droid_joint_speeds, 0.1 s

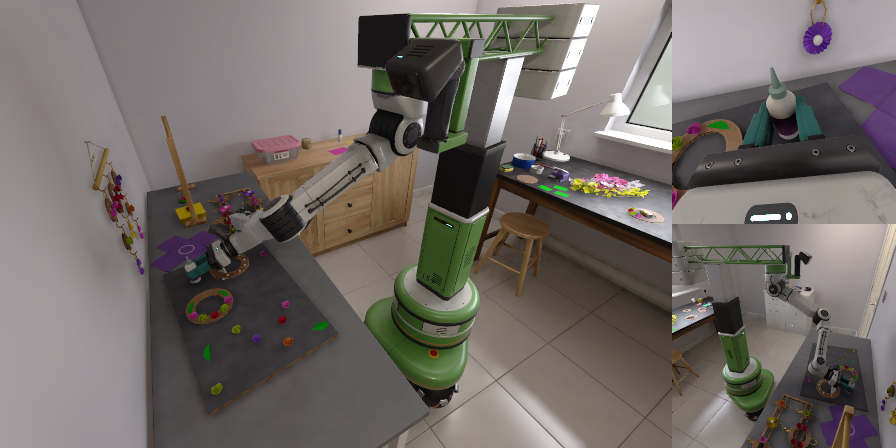R joints 4 65 112 81 9 -77 69, 865 -366 56, 93 -17 -31, -18 -98 0, 33. Torso joints 517. Base. Camera 945 530 727, -51 -66 -55, -78 62 -2

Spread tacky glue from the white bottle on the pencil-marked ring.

[0.01, -0.02, 0.01, -0.03, 0.02, 0.00, 0.00, 0.52, 0.000, 0.000, 0.000, 0.00]
